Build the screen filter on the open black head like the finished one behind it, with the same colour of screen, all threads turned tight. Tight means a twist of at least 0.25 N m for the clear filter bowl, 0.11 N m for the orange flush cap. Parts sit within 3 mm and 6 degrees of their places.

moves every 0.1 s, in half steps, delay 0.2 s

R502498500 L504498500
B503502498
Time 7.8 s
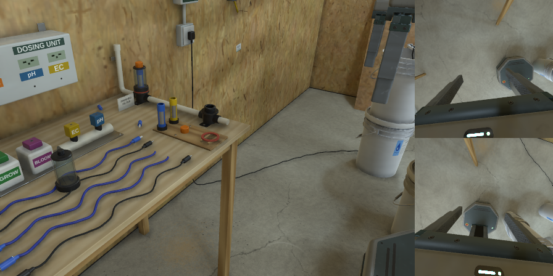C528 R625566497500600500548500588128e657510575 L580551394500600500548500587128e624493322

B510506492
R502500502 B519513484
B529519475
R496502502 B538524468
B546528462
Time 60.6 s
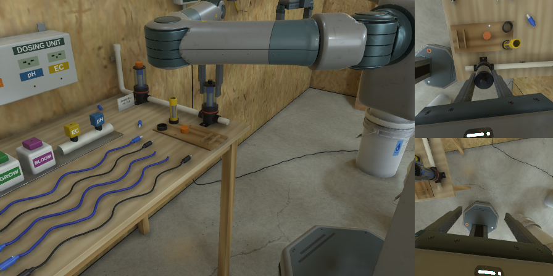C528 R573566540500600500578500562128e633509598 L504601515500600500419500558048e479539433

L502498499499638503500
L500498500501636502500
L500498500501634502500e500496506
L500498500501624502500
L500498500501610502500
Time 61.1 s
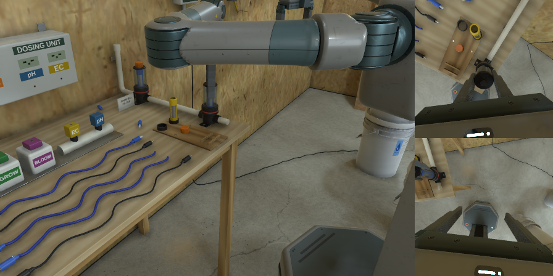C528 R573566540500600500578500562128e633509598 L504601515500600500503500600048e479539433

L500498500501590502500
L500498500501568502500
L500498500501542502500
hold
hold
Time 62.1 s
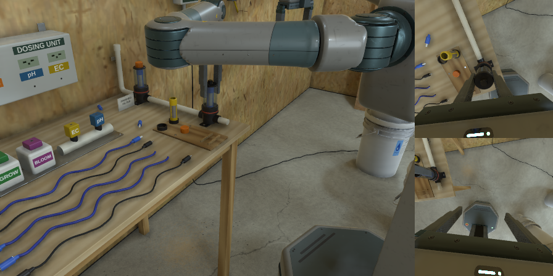C528 R573566540500600500578500562128e633509598 L503601515500600500575500566048e479539433

hold
L504494500
L504482500
L502464499500494500500
L502440499500470500500
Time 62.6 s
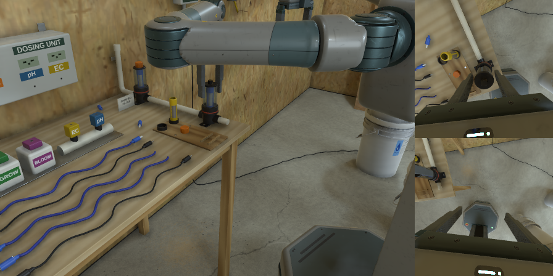C528 R573566540500600500578500562128e633509598 L503601515500600500576500565065e479539433

L499420496500442500500
L490416487500420500500
L478426472500406500500
L463454457500400500500e503474458
L452482446500398500500
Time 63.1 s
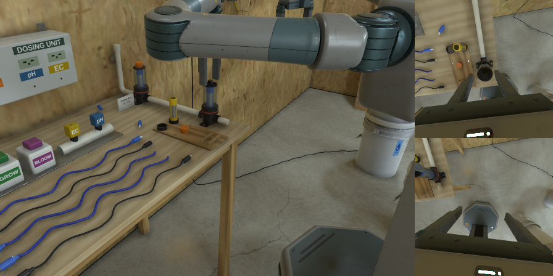C528 R573566540500600500578500562128e633509598 L502588514500600500552500585065e479534433

L447512444500398500500
L449532447500398500481
L454548449498398501500
L458556454498398501500
L464564458500398500500
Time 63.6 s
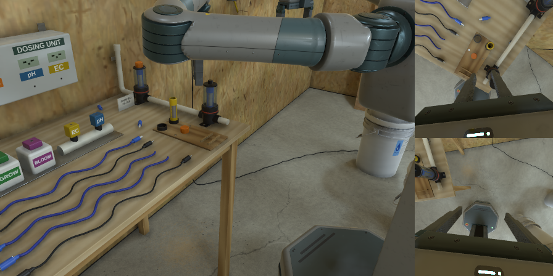C528 R573566540500600500578500562128e633509598 L492587503500600500482500598046e480532421

L466568464501398502500
L472574468501398502500e506524465
L476576473501398502500e506524472
L484578481501408502500e504522483
L490578485500422500500
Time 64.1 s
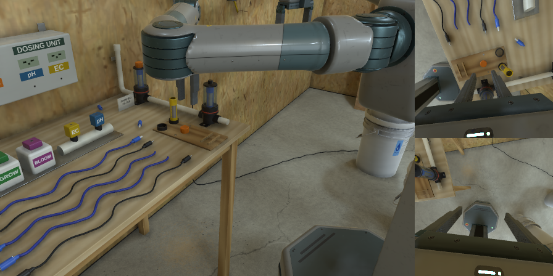C528 R573566540500600500578500562128e633509598 L484601495500600500421500561046e481538411

L494564491500448500500
L500548494500472500500
L501526497
hold
hold
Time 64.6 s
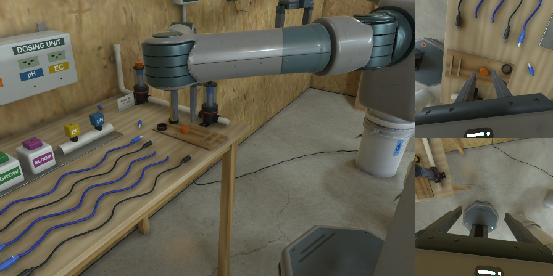C528 R573566540500600500578500562128e633509598 L482615493500600499402500522046e482542408

hold
L503506503501500502500
L503518503
L504532505
L503540503
L503536501
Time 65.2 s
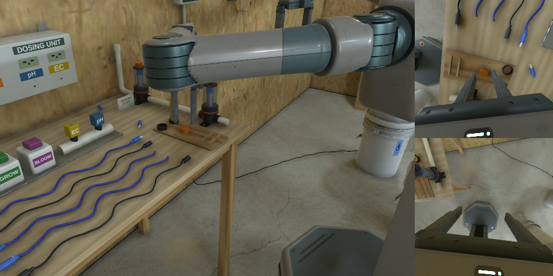C528 R573566540500600500578500562128e633509598 L482617493499600500402500522046e482543408

L502526499
hold
hold
hold
L502498499500500500473
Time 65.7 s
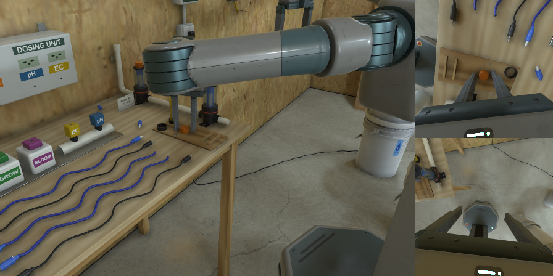C528 R573566540500600500578500562128e633509598 L482624493499600500402499521046e482546409

hold
hold
hold
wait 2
L503482501502498499500
L503464501502492499500
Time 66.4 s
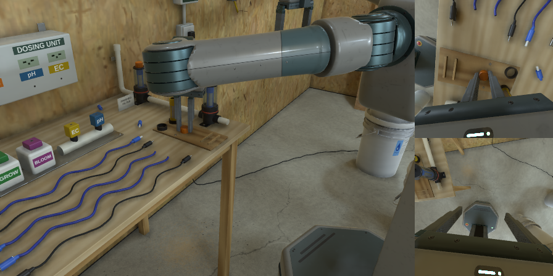C528 R573566540500600500578500562128e633509598 L482624493500600500402500521027e482546409

L505440502502466499500
L508424503500440500500
L511416506500416500500e496472512
L513414510500406500500e496472517
L516416513500402500500e495472519
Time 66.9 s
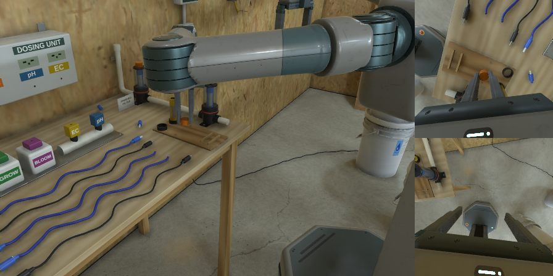C528 R573566540500600500578500562128e633509598 L483615494500600501400500501027e482543408

L519420516500400500500e494476524
L525422520499400498500e495476530
L527424526499398498500e494470539
L532428530499398498500
L536432535500398500500
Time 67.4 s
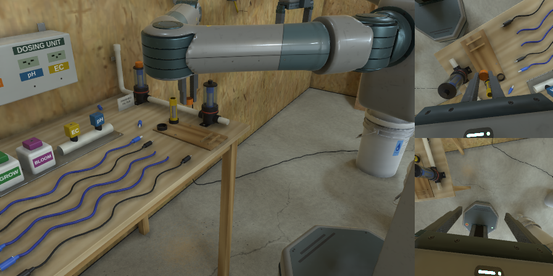C528 R573566540500600500578500562128e633509598 L486599497500600501423500436027e481538411

L541438538500400500500
L545442542500400500500
L548450545500400500500
L552458550500400500500
L553472552500410500500e499476567
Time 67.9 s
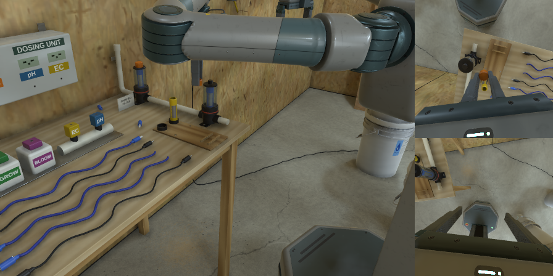C528 R573566540500600500578500562128e633509598 L493586504500600501484500401027e480532420

L552488550499424498500
L538504536500450500500
L523516521
L511516506502490499500
hold
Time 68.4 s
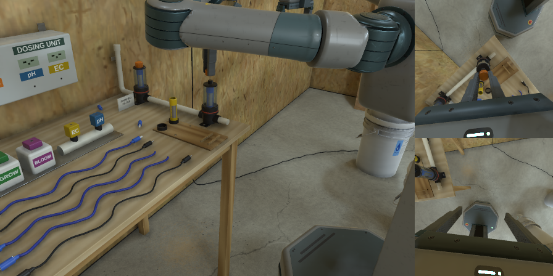C528 R573566540500600500578500562128e633509598 L503583514500600500538500407027e480528433

hold
hold
hold
hold
hold
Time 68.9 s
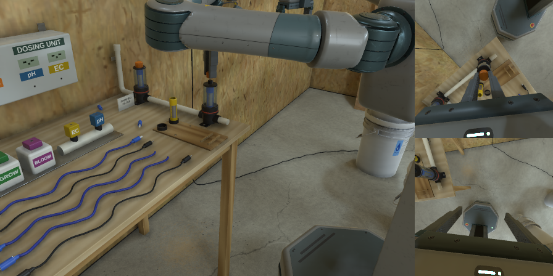C528 R573566540500600500578500562128e633509598 L503584515500600501540501408027e480529433

L502500499498500501500
L502504499
L502510499
L502514499
L502514499500506500500
L502512499500512500500
L503508501500526500500
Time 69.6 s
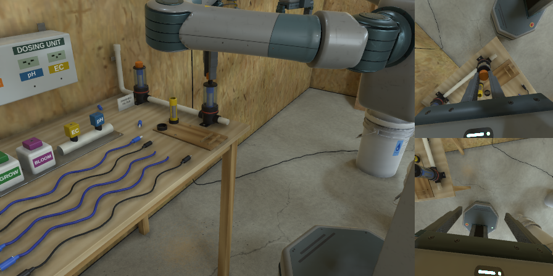C528 R573566540500600500578500562128e633509598 L503586515500600500540500408027e480530434

L503506501501540502500
L503504501501562502500
L503502501500584500500
L503500501500606500500
L503500501500622500500e500504506
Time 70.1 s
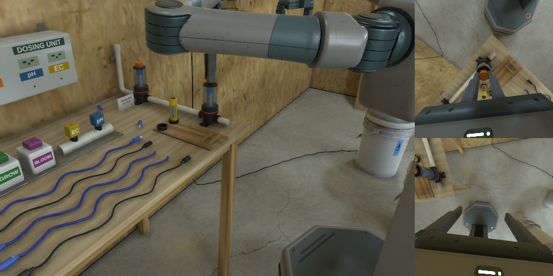C528 R573566540500600500578500562128e633509598 L503588514500600500520500402027e480531434

L503500501500632500500
L503500501498636501500
L503500501498638501500
L503500501498638501500e500504504
L503500501498638501500
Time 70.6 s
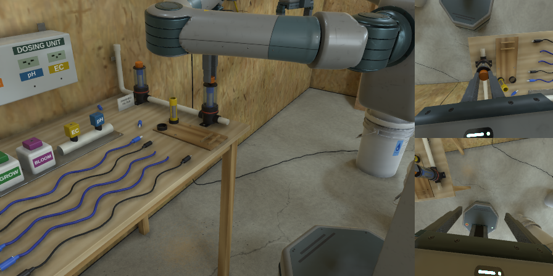C528 R573566540500600500578500562128e633509598 L503588515500600500441500420027e480532434

L503500501498632501500
L503500501500608500500
L503500501500580500500
L503500501500558500500
L502500499500550500500
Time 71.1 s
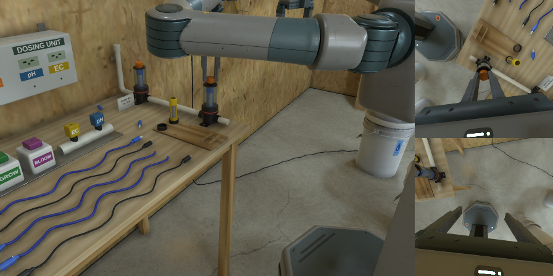C528 R573566540500600500578500562128e633510598 L503589515500600500400500500027e480533435

L502500499500546500500
L502500499500550500500
L502500499500574500500e500502506
L502500499500602500500
L502500499500624500500
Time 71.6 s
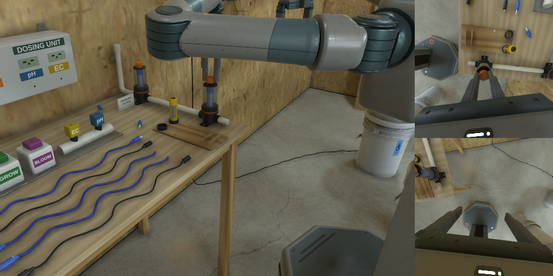C528 R573566540500600500578500562128e633510598 L504589515500600500408500538027e479534435

Re503502501 L502500499500632500500e500502504
L502500499500636500500
L502500499500636500500
L500500500500638500500
L500500500498638501500
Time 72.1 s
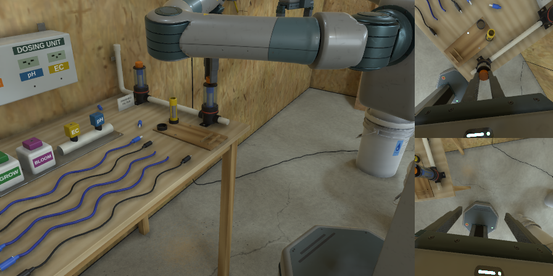C528 R573566540500600500578500562128e633509598 L504589515500600500465500594027e479535435

L500500500498638501500e500506504
L500500500500638500500
L500500500500638500500
L500500500500632500500
Re500502500 L501500502501608502500e500500504
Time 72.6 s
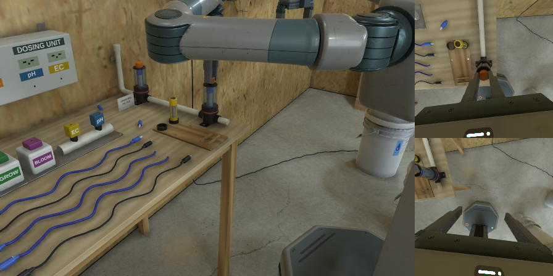C528 R573566540500600500578500562128e633509598 L504589514500600500558500581027e479536435

L501500502501580502500
L501500502501558502500
L501500502500550500500
L501500502500546500500
L501500502500544500500
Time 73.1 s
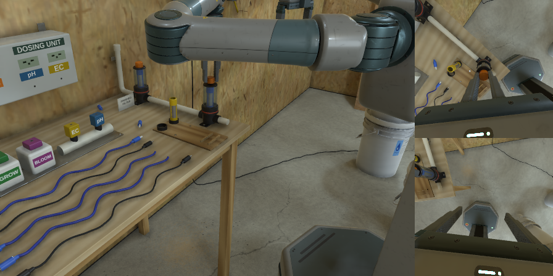C528 R573566540500600500578500562128e633509598 L503589514500600500598500522027e479536434

L501500502501530502500
hold
hold
L503500503500502500500
hold
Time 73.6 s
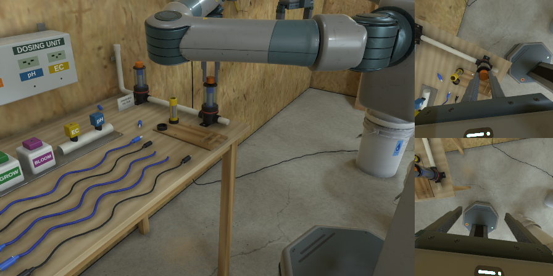C528 R573566540500600500578500562128e633509598 L503589514500600500600500496027e479537435

hold
hold
L503498501
hold
hold
hold
L502498499500500500500
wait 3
L503498501500494500511
L503500503501482502500
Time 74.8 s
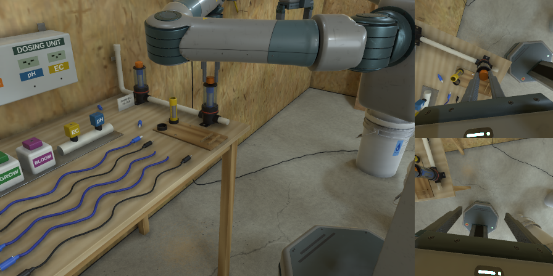C528 R573566540500600500578500562128e633509598 L503589514500600499600500494027e479537435

L503500503501444502500
L505498502501404502500
L504498500500374500500
L504496500500362500500e500492500
L504498500500356500500
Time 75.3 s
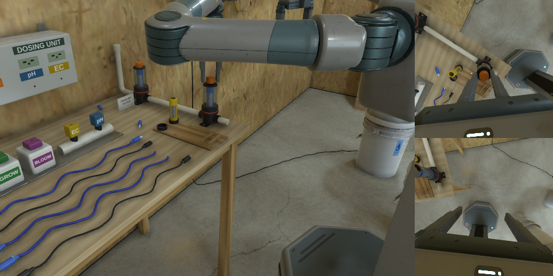C528 R573566540500600500578500562128e633509598 L503589515499600500598501519038e479537435

L503496501501356502500
L503498501501354502500
L503498501503356501500
L503498501503354501500
L502498499502356499500e501496502
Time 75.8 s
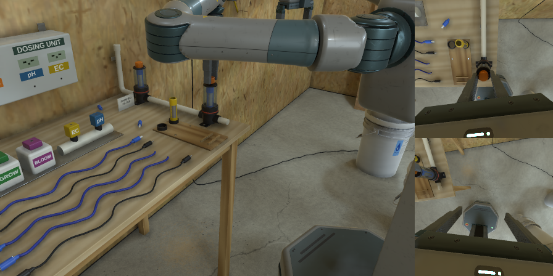C528 R573566540500600500578500562128e633509598 L504589515499600499536501593038e479536435

L502496499500354500500
L502496499500356500500
L503498501501354502500e500490500
L503498501501356502500
L501496502501354502500
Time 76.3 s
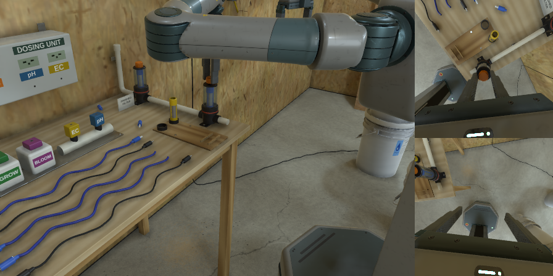C528 R573566540500600500578500562128e633509598 L503589515500600499439500579038e479535435

L502496499500356500500
L502496499502354499500
L501498497503354501500
L501498497501354502500e500494500
L502498499501356502500
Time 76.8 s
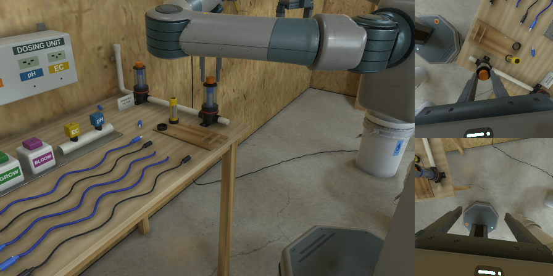C528 R573566540500600500578500562128e633509598 L503589515500600499401500488038e480534435

L502498499500356500500
L502498499500356500500
L501498497500354500500e501494502
L503496497501362502500
L504496499501396502500
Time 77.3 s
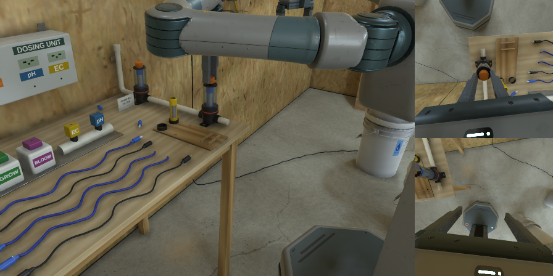C528 R573566540500600500578500562128e633509598 L503589515500600500459500409038e480533434

L504498499500438500481
L502498499500478500500
L502498499500510500500
L503498501500556500500
L503498501500598500500
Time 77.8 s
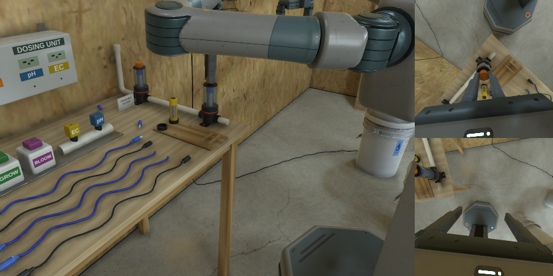C528 R573566540500600500578500562128e633509598 L503589514500600500524500403027e480532434

L503498501500628500500e500502506
L503498501498642501500
L503498501498646501500
L503498501498648501500
L503498501498648501500
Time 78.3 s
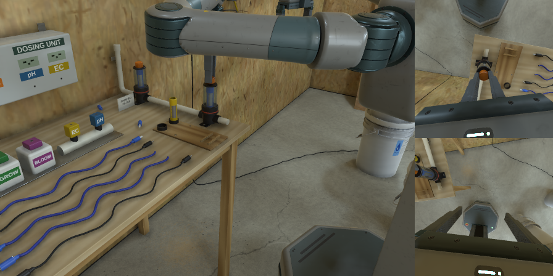C528 R573566540500600500578500562128e633509598 L503589515500600500462500408027e480532434

L503498501500648500500e501502508
L503498501500646500500
L502498499500646500500
L502498499500646500500
L502498499498648501500
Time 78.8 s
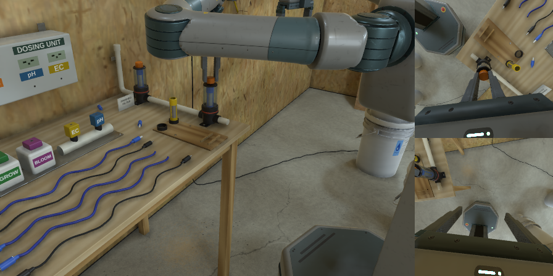C528 R573566540500600500578500562128e633509598 L503589515500600500401500487027e479533435

L502498499498648501500e500504504
L502498499498648501500
L502498499500646500500
L502498499500646500500
L502498499498646501500
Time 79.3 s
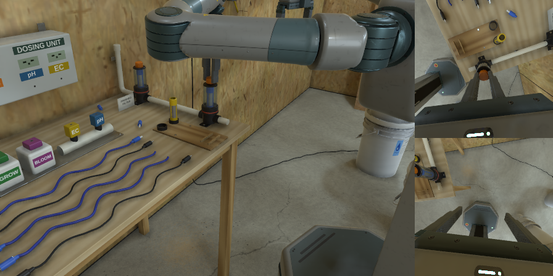C528 R573566540500600500578500562128e633509598 L504589515500600500439500579027e479535435

L500498500498648501500e500502506
L500498500498648501500
L500498500498648501500
L500498500500646500500
L500498500500646500500
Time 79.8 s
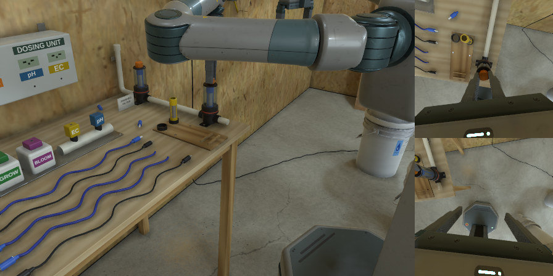C528 R573566540500600500578500562128e633509598 L504589514500600500538500593027e479536435

L500498500500646500500e501502504
L500498500500640500500
L500498500500602500500
hold
hold
